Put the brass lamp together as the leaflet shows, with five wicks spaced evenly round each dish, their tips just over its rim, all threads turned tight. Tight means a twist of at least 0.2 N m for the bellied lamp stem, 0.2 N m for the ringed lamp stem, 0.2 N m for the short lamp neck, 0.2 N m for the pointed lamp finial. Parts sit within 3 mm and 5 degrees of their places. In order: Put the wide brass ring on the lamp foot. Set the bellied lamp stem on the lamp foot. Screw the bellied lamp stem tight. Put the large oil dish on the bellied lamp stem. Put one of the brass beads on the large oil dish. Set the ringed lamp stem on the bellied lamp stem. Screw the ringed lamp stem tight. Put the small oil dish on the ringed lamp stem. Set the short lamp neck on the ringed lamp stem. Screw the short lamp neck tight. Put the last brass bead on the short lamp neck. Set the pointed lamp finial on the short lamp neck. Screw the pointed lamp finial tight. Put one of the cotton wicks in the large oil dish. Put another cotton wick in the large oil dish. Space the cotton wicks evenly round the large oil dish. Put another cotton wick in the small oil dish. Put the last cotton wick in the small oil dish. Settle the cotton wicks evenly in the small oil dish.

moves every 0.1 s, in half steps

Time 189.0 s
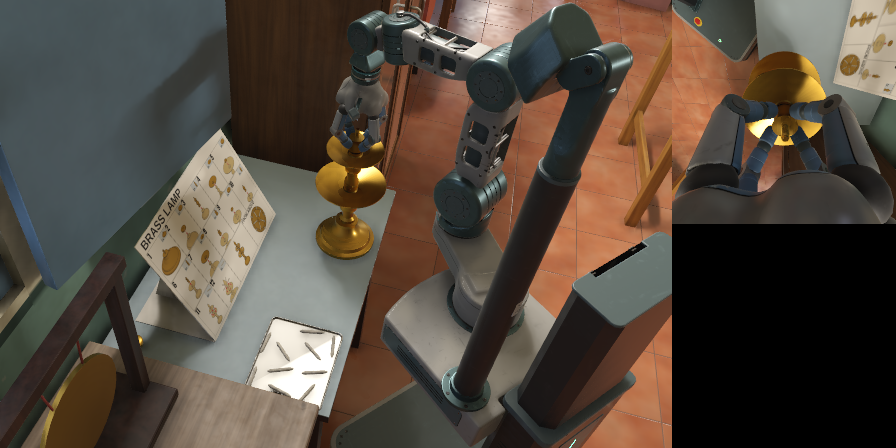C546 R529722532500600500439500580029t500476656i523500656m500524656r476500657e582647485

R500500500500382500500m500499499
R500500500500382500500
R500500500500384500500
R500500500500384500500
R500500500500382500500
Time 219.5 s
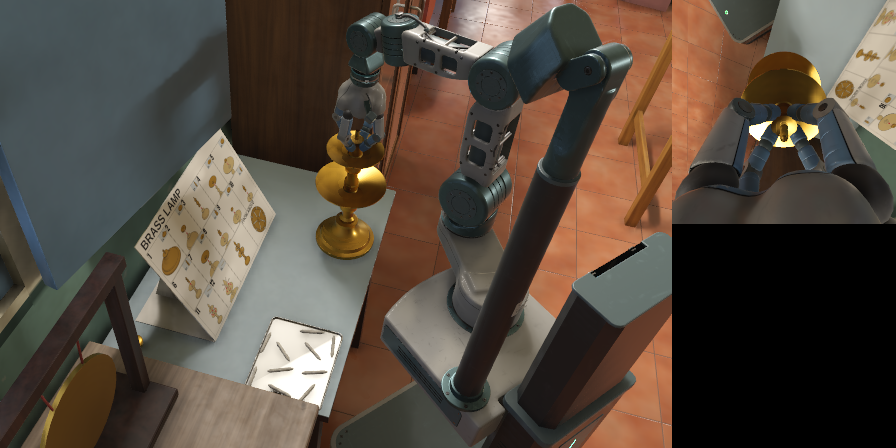C546 R529723532500600500428500570021t500481657i519500658m500521658r479500658e583647486

R500500500500620500500
R501500502500620500500t500515492m500474485
R503500501500622500500
R503500501500618500500
R503500501500590500500
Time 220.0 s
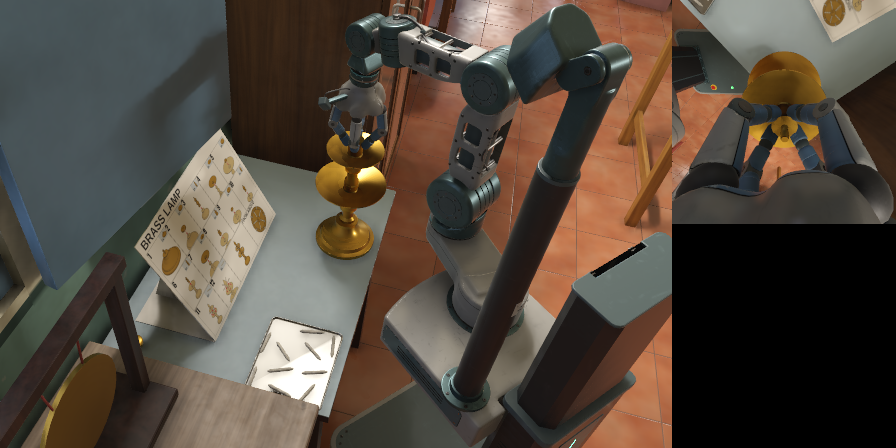C546 R528723532500600500528500596021t500482657i519500657m500522658r479500658e580647482

R504500500500560500500
R504500500500544500500t500514493i476501486m500472484r525501486
R503500501499542498500i476501486m500473485r524501486
R503500501499544498500
R504500500500544500500i476501486r524501487
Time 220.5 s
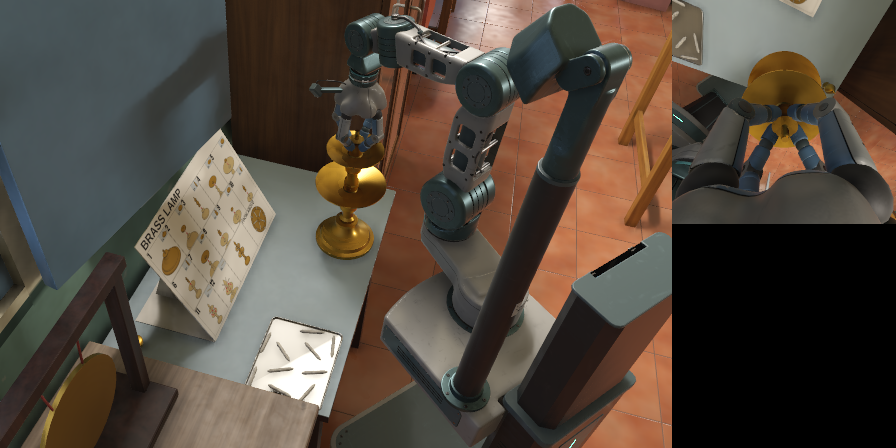C546 R528723532500600500567500574021t500482657i519500657m500522658r480500657e577647480

R504500500500542500500i476501486r524501487
R503500501500542500500i475501486m500472484r523501487
R503500501500542500500i475501485m500473484r523501487e500500500
R503500501500542500500i475502486m500474485r523502487
R503500501500542500500i475502486m500473485r523502488
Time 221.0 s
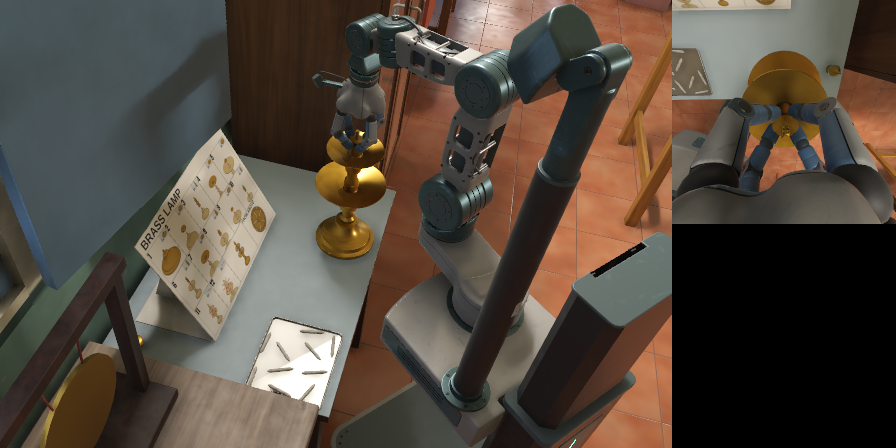C546 R528723532500600500589500545021t500482657i521500658m500521658r481500657e577647479

R503500501500546500500i474502486r522502488
R504500500500560500500i474502485m500472484r522502488
R503500501500576500500i474502485m500473484r522502488
R502500499500576500500i474502485r522502488
R504500500500564500500i474502485m501474485r522502488
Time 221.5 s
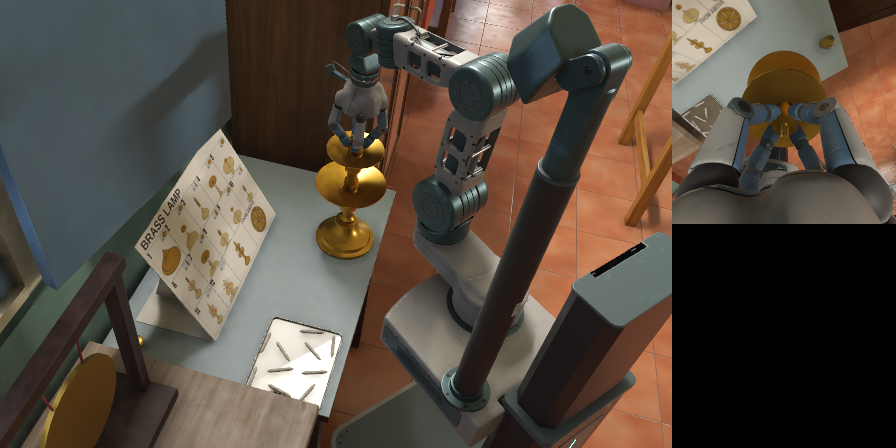C546 R528723532500600500600500491020t500481657i521500658m500520658r481500657e574647477

R502500499500542500500i474502485m501474485r522502488
R502500499499524498500i474502485m501475485r522502488
R503500501499514498500i473502485m501474486r521502489
R503500501500512500500i473502485m501475486r521502489
R503500501500512500500i473502485m501475486r521502489
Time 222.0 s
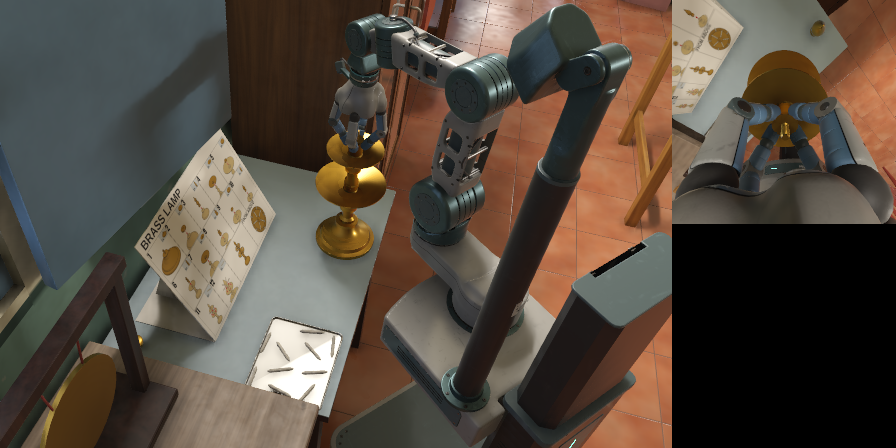C546 R528723532500600500595500469020t500481657i521500658m500520658r481500657e572647476

R503500501500512500500i473502485m502475486r521502489
Ri473502485m502475486r521502489
R503500501500504500500i473502485m502475486r521502489
Ri472502484m502475486r521502489
Ri472502484m502475486r521502489
Rt500512495i478501489m502480490r516501492
Rt500504499i493500497m501493497r506500498
Rt500499500i501500500m500501500r499500500
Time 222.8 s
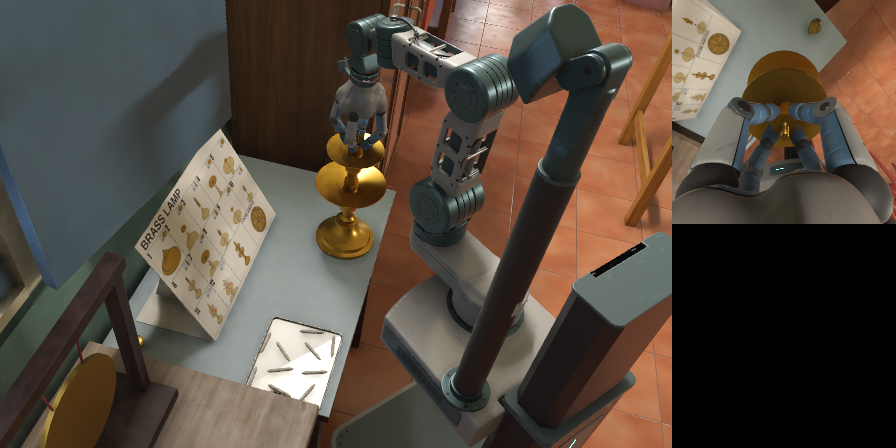C546 R528723532500600500593500464022t500480658i521500658m500520658r481500658e572647475

R502500499t500497500i503500500m500503500r497500500
Rt500496499i505500500m500505500r495500499
Rt500490499i510500499m500510499r489500499
Rt500490500i507500500m500508500r491500500
Rt500495500i504500500
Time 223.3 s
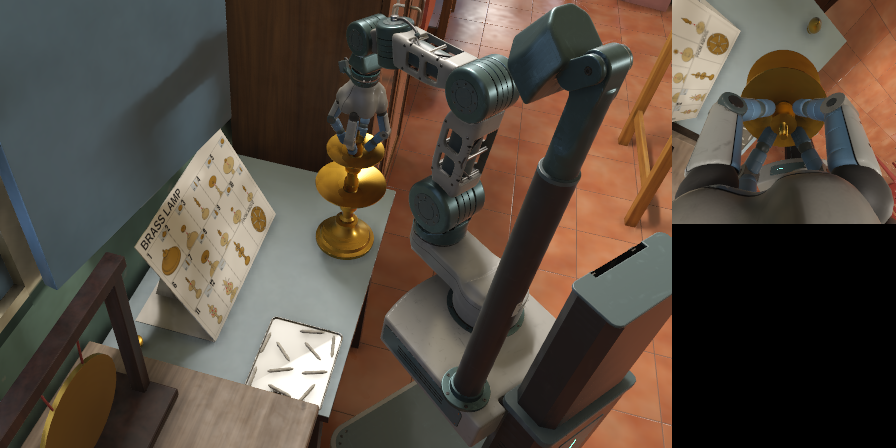C546 R529723532500600500593500464041t500469657i530500658m500529657r471500657e572647475

Ri501500500
Rt500501500
R500496500t500501500
R500476500
R500456500
R500448500
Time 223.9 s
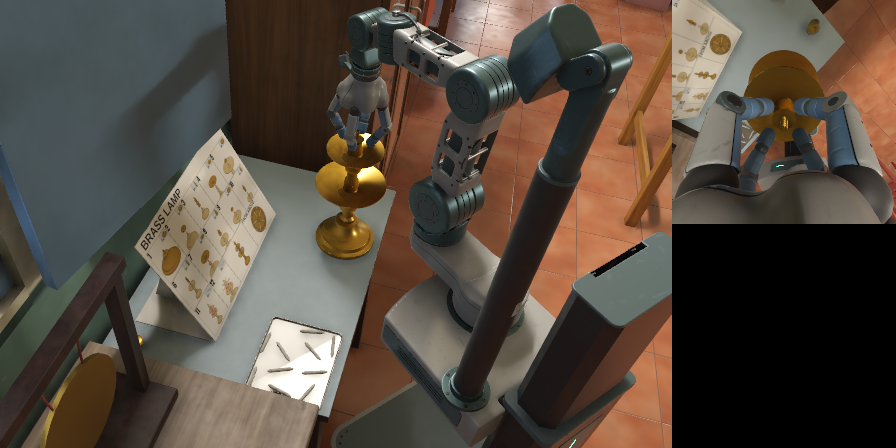C546 R529718532500600500593500464043t500469657i531500658m500531658r469500657e573647475

R500454500
R500472500
hold
hold
hold
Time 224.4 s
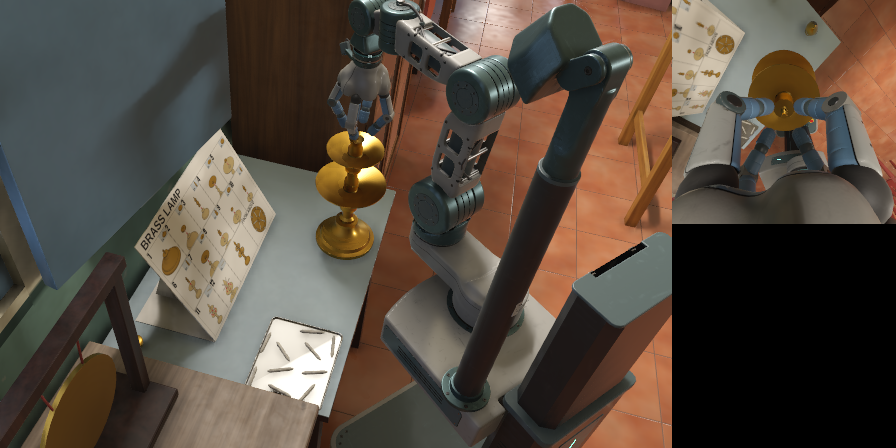C546 R529712532500600500593500464043t500469657i531500658m500531658r469500657e573647475

R491496491500494500500t500506500i494500500m500494500r506500500
R480494477500486500500t500512500i487500500m500488500r512500500
R459504453500470500500t500512500i487500500m500487500r512500500
R442518433501456502500t500512500i488500500m500488500r512500500e504500485
R433524419503450501500t500506497i490500495m500490495r510500495
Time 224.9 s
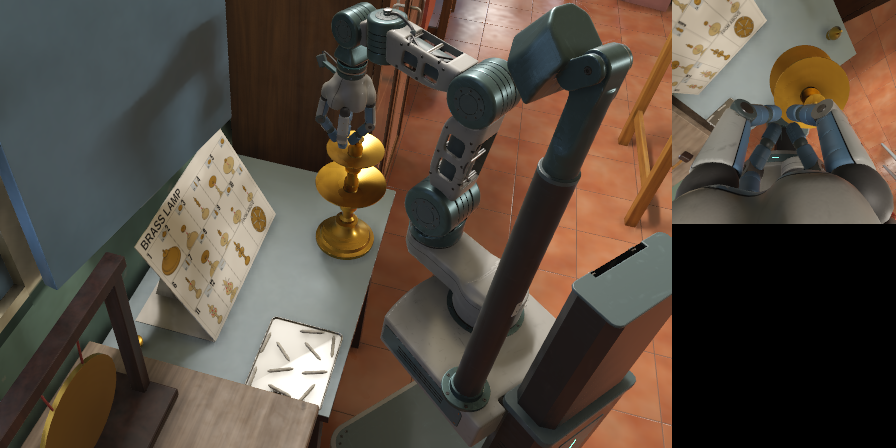C546 R519714521500600501599501489013t500484658i516500658m500516658r483500658e573647472

R432522416503448501500t500504500i496500500m500496500r504500500
R429524415503446501500t500507497i489500495m500489495r510500495
R430526416503444501500t500515492i478500487m500478487r521500488
R436530416501442502500t500501499i497500499m500497499r502500499
R441534413502442504500t500499501i500500501m500500501r499500501
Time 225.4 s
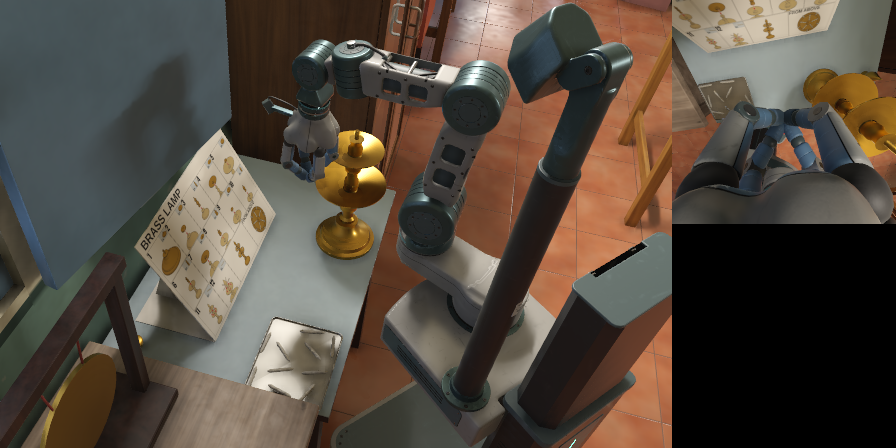C546 R501721498498600503592500540004t500488656i511500656m500511656r489500655e569647468

R446540413504440503500t500497502i502500501m500502501r497500502
R451544410505438502500t500501500i498500499m500498499r501500500
R456550410505436502500t500499501i501500501m500501501r498500501
R458552411504434503500t500504498i493500497m500493497r506500497
R460554410505434502500t500499501i501500501m500501501r499500501
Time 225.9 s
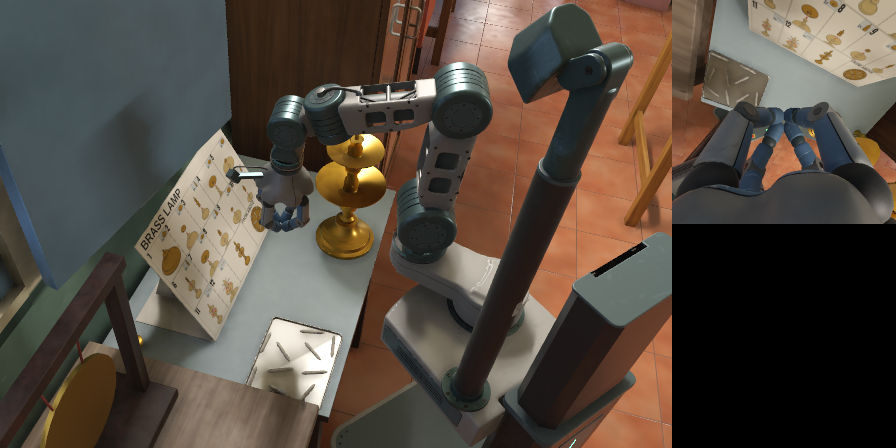C546 R488734474494600506553498584005t500488656i511500657m500511657r488500656e561647465

R460554410506432504500t500499501
R460554410507430505500
R457554414507430505500
R454554416508428507500
R448552417509424509500
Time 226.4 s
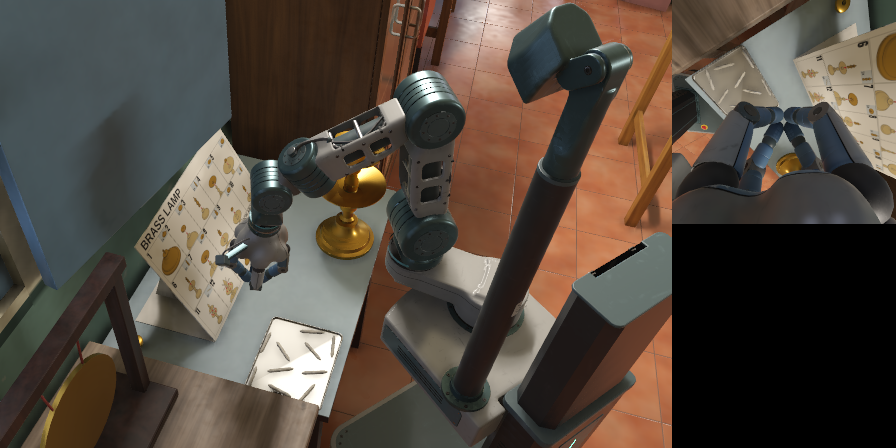C546 R476749450486599507490491599008t500486658i513500658m500513658r486500657e548648459

R443552421511422508500
R437554426512422507500
R431554432516420505500
R425552439519420502500
R422552450521422501500
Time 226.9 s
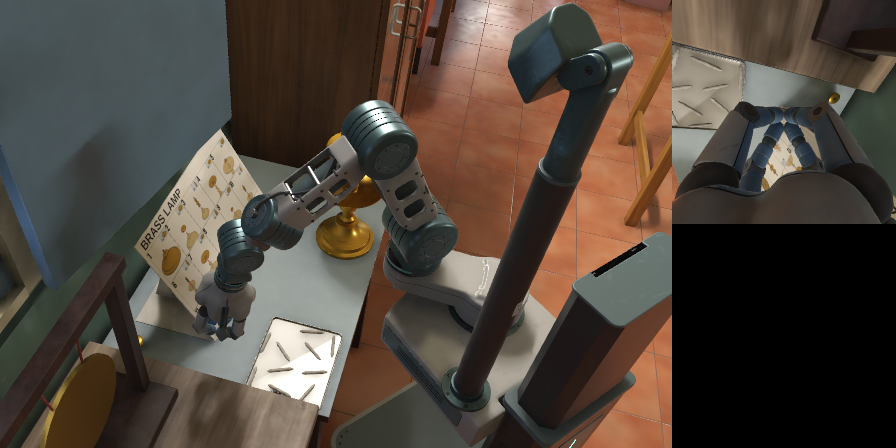C546 R458763431478597508427478564008t500486658i513500658m500513658r486500657e528654446

R418552465521424503500
R421546485520434504500
R425540501518442505500
R426534521516450505500
R426532536516456505500
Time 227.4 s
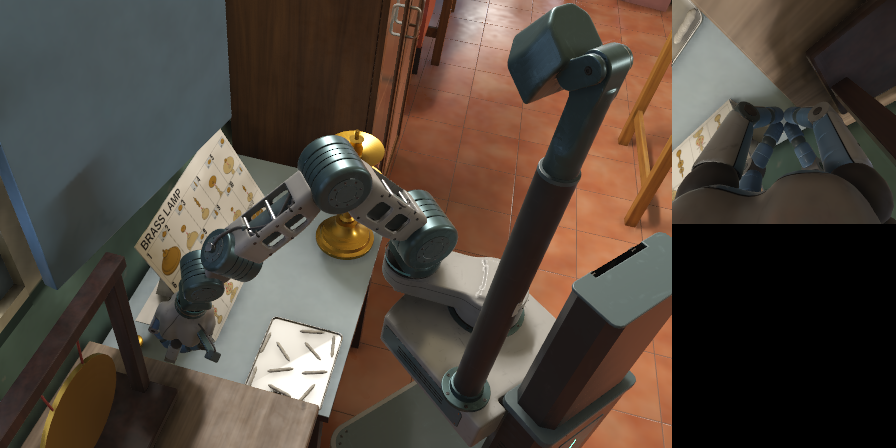C546 R438775429471595511405470511008t500486658i513500658m500513658r486500657e511666439

R425530546517460507500
R425530551519460506500
R426530552519462506500
R426530554519462506500
R425530555519462506500
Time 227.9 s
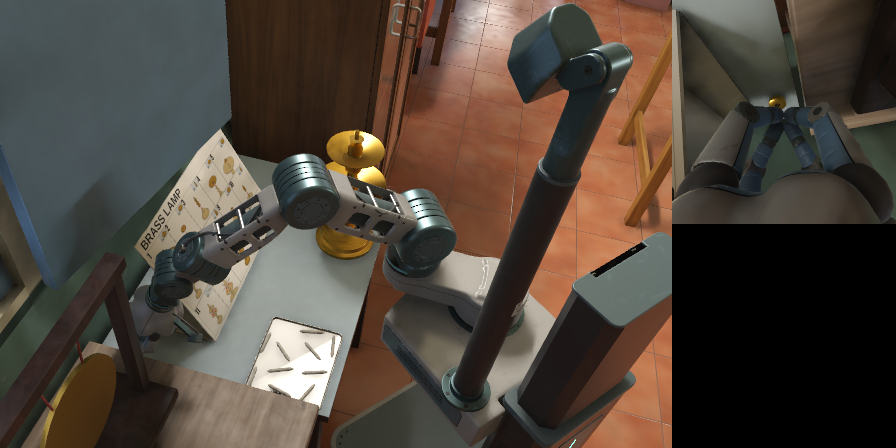C546 R418783441462592514410468470008t500486658i513500658m500513658r486500657e500679442

R426530554519464506500
R436530547518472505500
R447530537513480505500
R459530525508488503500
R471528519
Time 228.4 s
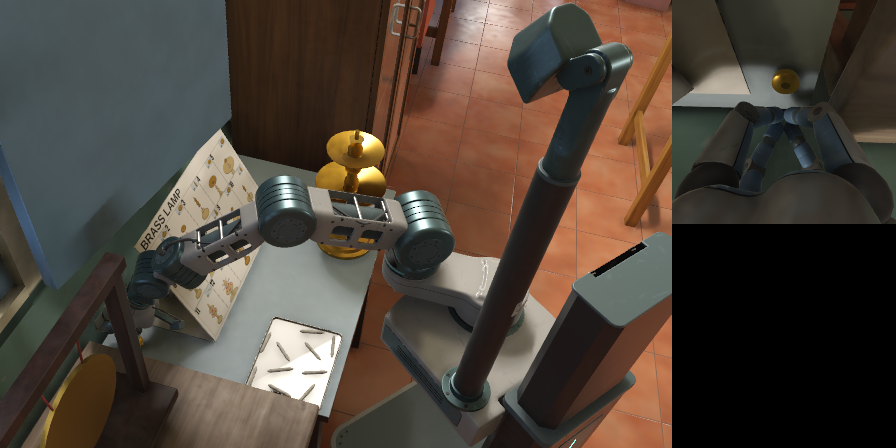C546 R403792450457589516420471448008t500486658i513500658m500513658r486500657e492694444

R484518512
hold
hold
hold
hold
R501510502
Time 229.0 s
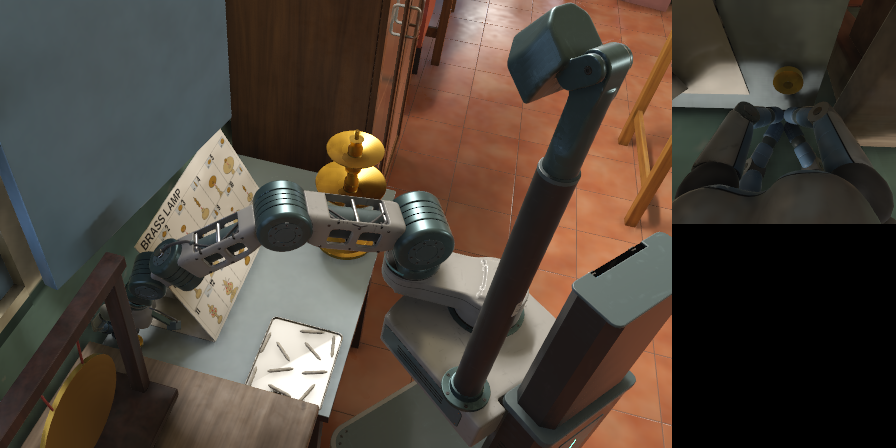C546 R402794451457589516420470449008t500486658i513500658m500513658r486500657e491697445

R500520500
R504524498
R510520497
R524510495499500498500
R536502491
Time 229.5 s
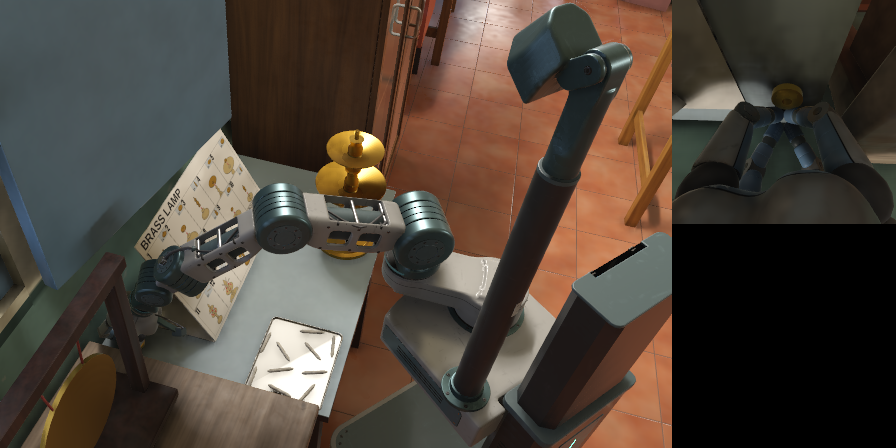C546 R405798450457589516419471449008t500486658i513500658m500513658r486500657e491698445

R541500489498500496500
R542500490498500496500
R541500489499500494500
R541500489498500492500i501500500
R539500489497500490500
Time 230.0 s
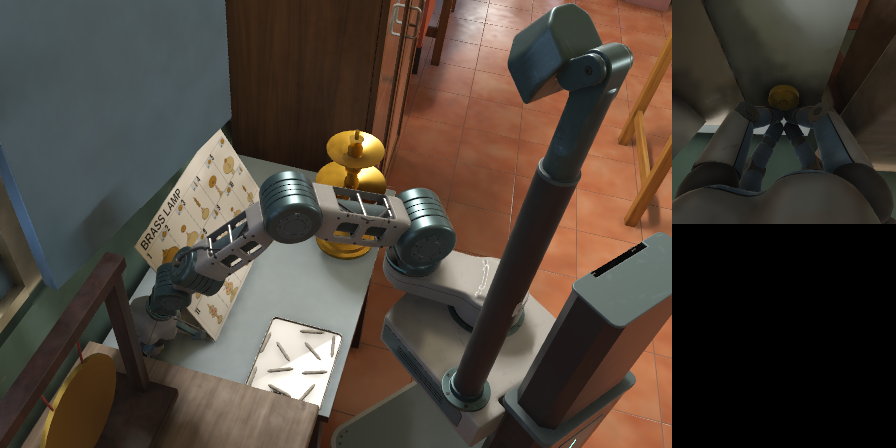C546 R417798447461591515418474449008t500486658i513500658m500513658r486500657e494691444

R539500489497500490500
R540502487497500490500
R540500487497500490500
R541500489496500488500
R540500491497500490500
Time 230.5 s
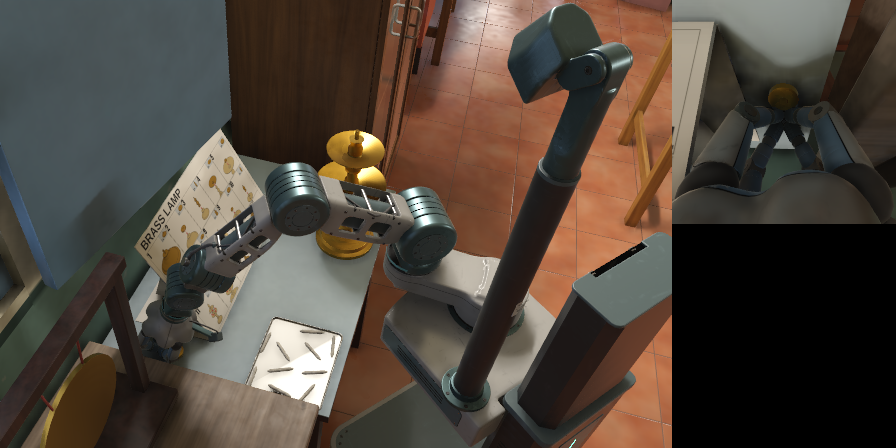C546 R428798444470595512416480450008t500486658i514500657m500513658r486500657e497686444

R539502489497500490500
R540500487497500490500
R541500489496500488500
R539500489497500490500
R539500489500498491500
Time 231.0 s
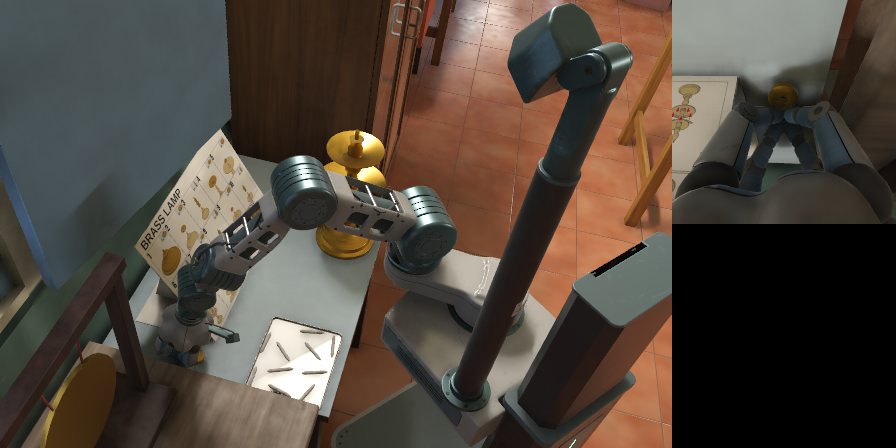C546 R439799441478597510415486450008t500486658i514500657m500513658r486500657e499682443

R541500489502494490500
R542500490503488492500
R541500493504486494500
R542500495505484493500
R540500496504484494500
